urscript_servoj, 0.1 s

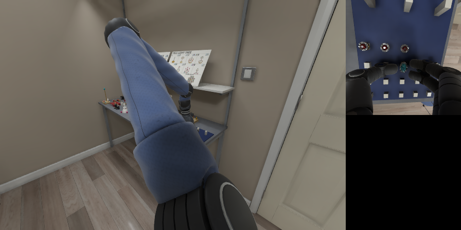R joints 134 30 98 107 41 29 -32, 231 -913 772, -12 -2 -99, -89 44 10, 25, tips 0 -24 158, 15 23 160, -15 23 160. Torso joints 431. Base. Head -72 22. Camera 82 -96 1284, 28 -88 -39, -95 -31 0
servoj([2.3400, 0.5211, 1.7027, 1.8679, 0.7132, 0.5064, -0.5531])
rq_move(213)
set_thumb([0.000, -0.024, 0.158])
set_index([0.015, 0.023, 0.160])
set_middle([-0.015, 0.023, 0.160])
set_torso([0.431])
set_base([0.000, 0.000, 0.0000])
set_head([-1.2595, 0.3897])

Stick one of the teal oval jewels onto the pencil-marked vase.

rq_move(230)
set_thumb([0.000, -0.018, 0.159])
set_index([0.015, 0.018, 0.160])
set_middle([-0.015, 0.018, 0.160])
set_base([0.000, 0.000, -0.0001])
set_head([-1.2579, 0.3901])
